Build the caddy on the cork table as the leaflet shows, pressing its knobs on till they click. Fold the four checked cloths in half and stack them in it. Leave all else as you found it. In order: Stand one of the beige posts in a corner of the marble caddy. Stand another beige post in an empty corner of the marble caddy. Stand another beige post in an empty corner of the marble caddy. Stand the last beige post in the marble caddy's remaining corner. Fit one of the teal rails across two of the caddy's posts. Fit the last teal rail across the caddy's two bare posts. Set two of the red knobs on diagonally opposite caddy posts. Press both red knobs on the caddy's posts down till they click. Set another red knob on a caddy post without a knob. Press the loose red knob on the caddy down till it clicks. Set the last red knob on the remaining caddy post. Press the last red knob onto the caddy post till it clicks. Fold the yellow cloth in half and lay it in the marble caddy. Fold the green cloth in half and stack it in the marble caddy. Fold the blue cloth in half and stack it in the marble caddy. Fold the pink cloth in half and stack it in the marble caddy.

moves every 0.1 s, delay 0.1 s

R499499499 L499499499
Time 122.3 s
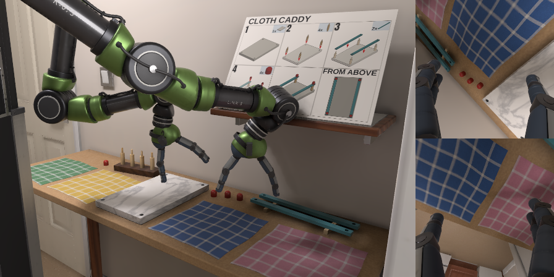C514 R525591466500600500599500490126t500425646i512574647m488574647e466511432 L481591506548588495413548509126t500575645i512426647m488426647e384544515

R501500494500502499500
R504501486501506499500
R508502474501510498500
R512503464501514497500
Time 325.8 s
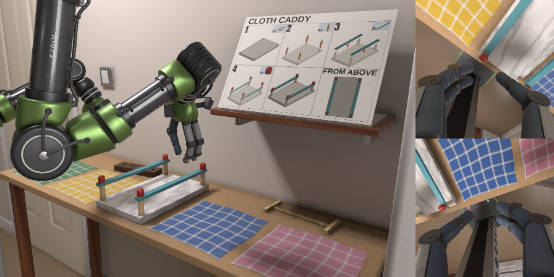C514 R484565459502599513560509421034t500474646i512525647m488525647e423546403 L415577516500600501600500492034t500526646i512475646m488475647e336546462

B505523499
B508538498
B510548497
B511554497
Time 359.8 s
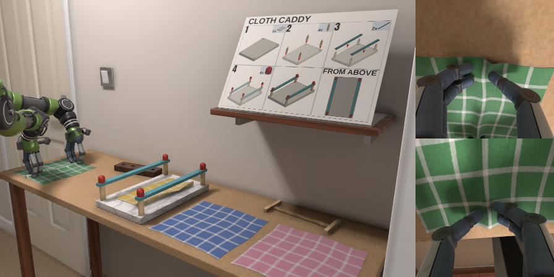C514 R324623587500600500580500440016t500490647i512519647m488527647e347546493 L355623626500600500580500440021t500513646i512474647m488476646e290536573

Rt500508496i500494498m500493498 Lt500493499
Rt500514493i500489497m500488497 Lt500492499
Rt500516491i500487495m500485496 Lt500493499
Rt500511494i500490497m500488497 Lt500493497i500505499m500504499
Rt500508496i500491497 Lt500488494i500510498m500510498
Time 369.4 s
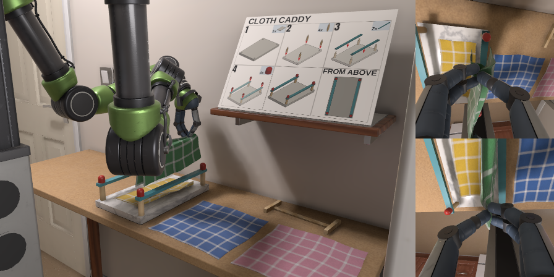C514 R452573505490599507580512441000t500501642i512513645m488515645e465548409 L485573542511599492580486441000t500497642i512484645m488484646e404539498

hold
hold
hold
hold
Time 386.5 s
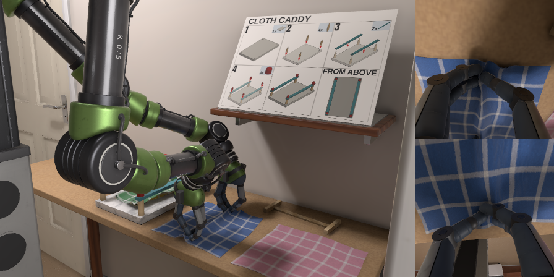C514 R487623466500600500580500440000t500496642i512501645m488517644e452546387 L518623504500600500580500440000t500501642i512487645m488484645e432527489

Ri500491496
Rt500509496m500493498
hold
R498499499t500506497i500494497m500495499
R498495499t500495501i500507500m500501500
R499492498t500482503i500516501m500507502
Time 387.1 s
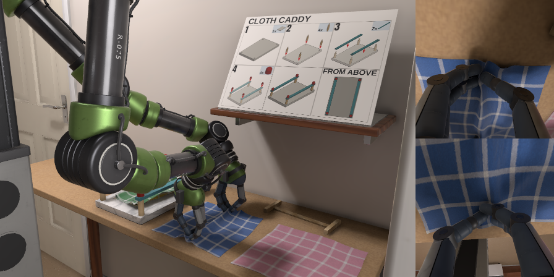C514 R487623466500600500580500440000t500496642i512501645m488516645e452546387 L518623504500600500580500440000t500501642i512487645m488484645e432527489

R499489499t500478503i500522502m500510502
R499490499t500481503i500520502
R499493500t500490501
hold
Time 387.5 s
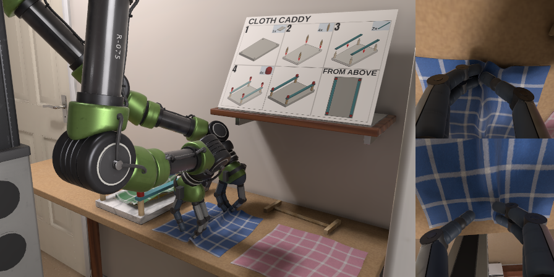C514 R487620465500600500580500440032t500475646i512522647m488525646e452546386 L518623504500600500580500440000t500501642i512487645m488484645e432527489

Rt500499500
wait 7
R498499500
hold
hold
R499500500
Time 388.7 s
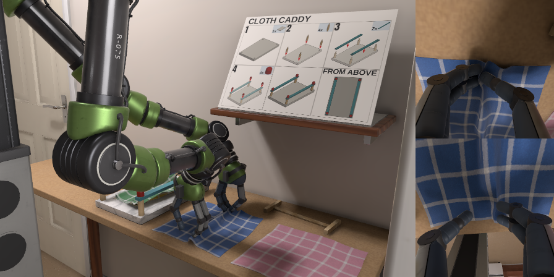C514 R487619466500600500580500440036t500473646i512526647m488526647e452546386 L518623504500600500580500440000t500501642i512487645m488484645e432527489

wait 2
R500500499t500495500i500505500m500505500
hold
R501501498
R501502498
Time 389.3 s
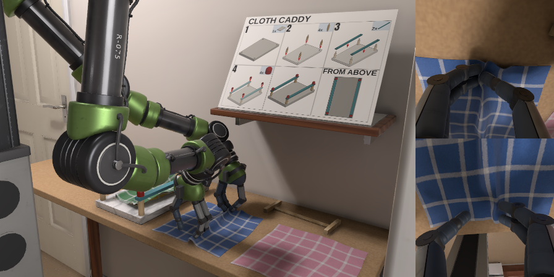C514 R487620465500600500580500440044t500469646i512530647m488530647e452546386 L518623504500600500580500440000t500501642i512487645m488484645e432527489

R501503498
R500504499
R499504500
R499505500
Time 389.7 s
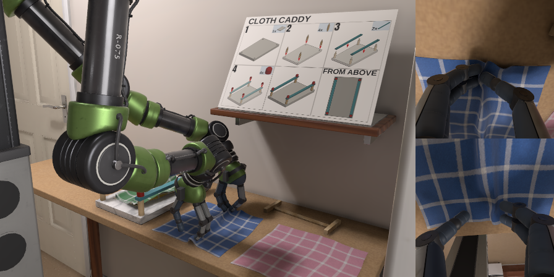C514 R487621465500600500580500440046t500468646i512531647m488531647e451546386 L518623504500600500580500440000t500501642i512487645m488484645e432527489

R499505500
R498505500
R498504500
R498504500
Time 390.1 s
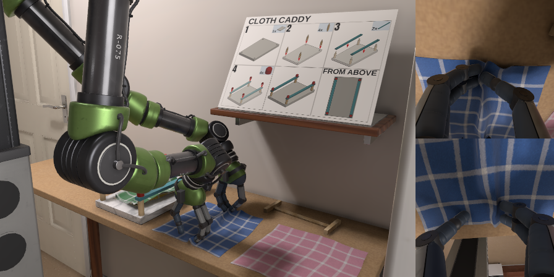C514 R487623465500600500580500440046t500468646i512531647m488531647e452546387 L518623504500600500580500440000t500501642i512487645m488484645e432527489

hold
R499502500
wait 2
Rt500505500i500495500m500495500
hold
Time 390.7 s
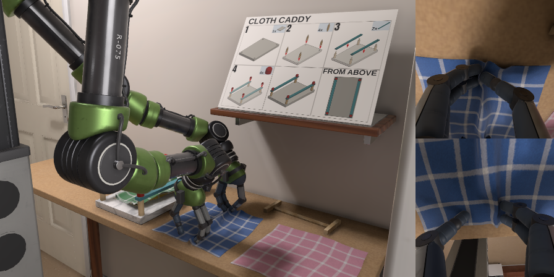C514 R487623465500600500580500440046t500468646i512531647m488531646e452546387 L518623504500600500580500440000t500501642i512487645m488484645e432527489

Rt500505500
Rt500505500i500495500m500495500
Rt500505500i500494500
Rt500505500m500495500
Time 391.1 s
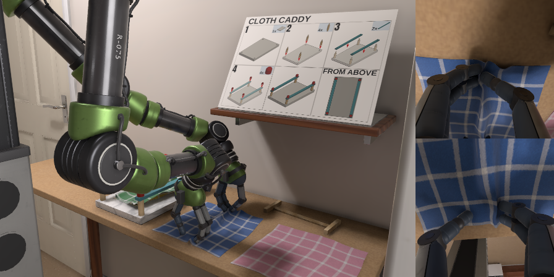C514 R487623465501600500580499440039t500473646i512529647m488530647e452546387 L518623504500600500580500440000t500501642i512487645m488484645e432527489

Rt500505500i500498500m500495500
Rt500505500i500499500m500495500
Rt500505500m500499500
Rt500505500
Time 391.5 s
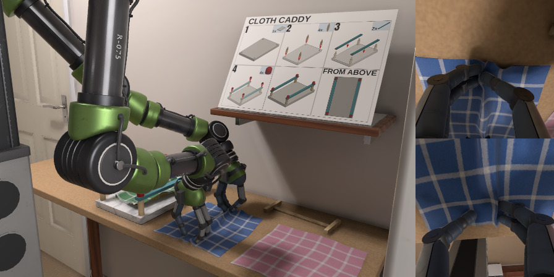C514 R488623465501600499580499440033t500479646i512529647m488529647e452546387 L518623504500600500580500440000t500501642i512487645m488484645e432527489

Rt500505500
Rt500505500m500499500
Rt500506500
Rt500506500
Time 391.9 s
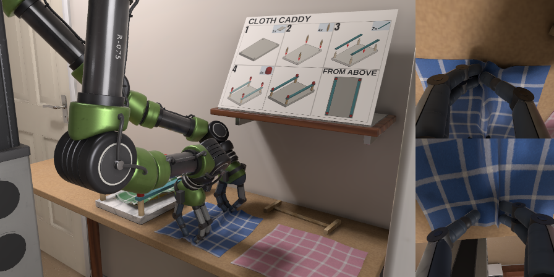C514 R487623465501600499580499440028t500485646i512530647m488530647e452546387 L518623504500600500580500440000t500501642i512487645m488485645e432527489

Rt500506500
Rt500506500
Rt500506500m500499500
Rt500506500
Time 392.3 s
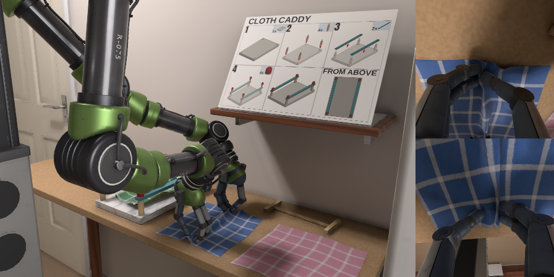C514 R487623465501600500580499440022t500491646i512530647m488531647e452546387 L518623504500600500580500440000t500501642i512487645m488485645e432527489

Rt500507499
Rt500507496i500494498m500494498
Rt500513493i500489497m500488497
Rt500515491i500485496m500484496
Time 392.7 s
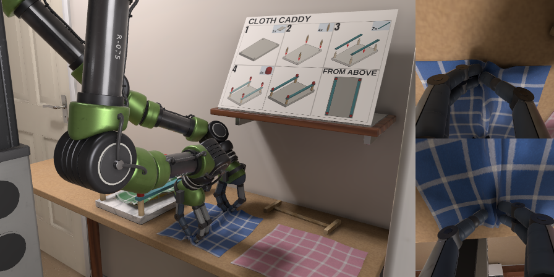C514 R487623465500600500580500440014t500498645i512528646m488530646e452546387 L518623504500600500580500440000t500501642i512487645m488485645e432527489

hold
Rt500507496
Ri500492498
hold
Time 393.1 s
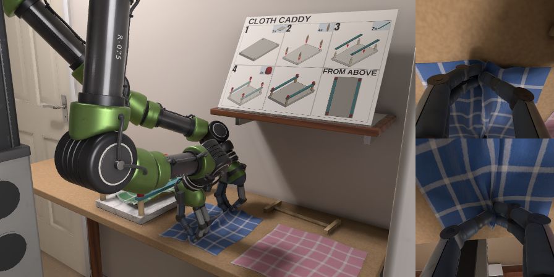C514 R487624465500600500580500440000t500505641i512522645m488522645e452546387 L518623504500600500580500440000t500501642i512487645m488485645e432527489

hold
R498499500 L498498500499500499500
R498498500 L498497500498500498500
R498497500 L498496501497500496500
R499496500500500499500 L498495500497500495500
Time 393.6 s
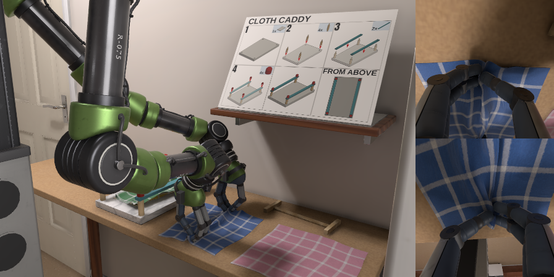C514 R487623465500600500580500440000t500505641i512521645m488521645e452546387 L518623504501600499580498440000t500501642i512487645m488485645e431528489

R499495500 L497495500496500494500
R498494500499500499500 L497493500495500494500t500491496
R497491501499500499500 L497491502494500492500
R496488502499500498500 L496487502493500491500
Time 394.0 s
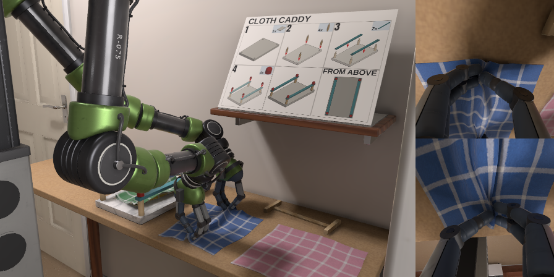C514 R487622465501600499580499440000t500505641i512521645m488521645e452546386 L518621504508600494580490440000t500501642i512487645m488484645e427531489

R494483503498500498500 L495482503492500489500i500509497m500507498
R492478505498500497500i500492498 L493477504491499488500
R488471508498500497500 L490470506491500487500
R484466510498500497500 L487464509491500488500i500510497m500508498
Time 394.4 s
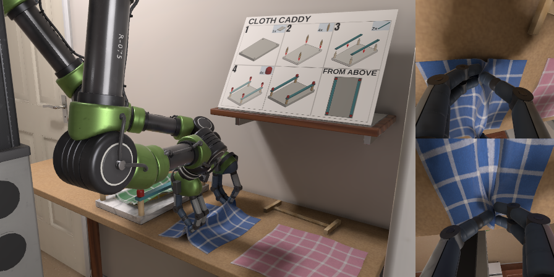C514 R485616467504600498580496440000t500505641i512521645m488521645e452546385 L517615505520597485578475442000t500501642i512487645m488484645e419535489

R482463512498500498500m500492499 L485460511492500489500
R481462514498500498500 L483460513493500491500t500491495
R480464518t500508496i500491498 L482462516495500494500t500490495
R479466521m500492498 L481465519m500508497
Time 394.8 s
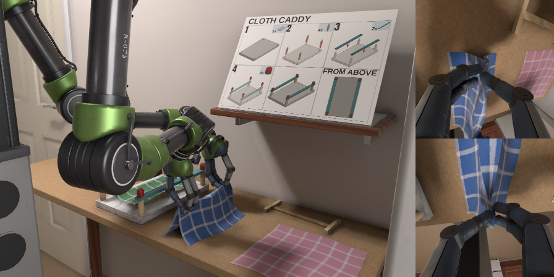C514 R480604471507600495580492440000t500504641i512521645m488521645e455546384 L512603509531592477574461445000t500501643i512488645m488485645e409540489

R478468524 L481467521
R478470525t500509496 L481468523501500501500i500510496
R479470526i500491497 L481468524502500503500
R480469525501500502500t500509495i500490497m500491497 L482468524504500505500
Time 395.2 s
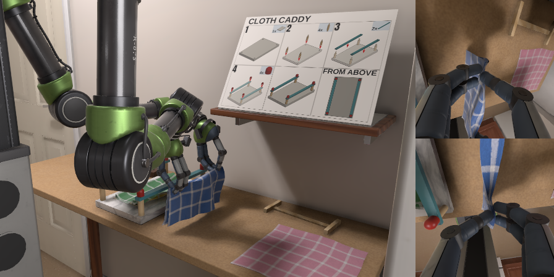C514 R473594479507600495580491440000t500505642i512521646m488521646e460547388 L506591516533591476573459446000t500501643i512487646m488485645e405542489

R484468525502500503500t500509495 L485468524505500506500
R487469523503500504500 L489469522505500507500
R491472520 L491472520505500508500
R492475518502500503500 L493475518505500508500
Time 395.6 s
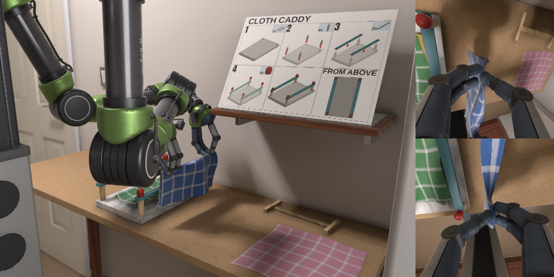C514 R468583487504600497580495440000t500505642i512521646m488521646e463548396 L501581524527594481576467444000t500501643i512487646m488485645e405541492

R494480515502500503500 L494479515505500507500
R494483513502500503500 L495482512504500505500
R495485511 L496485510503500504500
R495487508501500502500 L496488508503500503500
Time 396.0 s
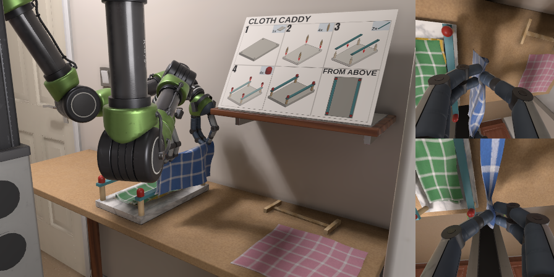C514 R466577493501600499580499440000t500505642i512521646m488521646e464549402 L499575530520597486578476442000t500501643i512487646m488485645e408539495

R497491505501500501500 L497492505
L498495502501500501500
hold
hold
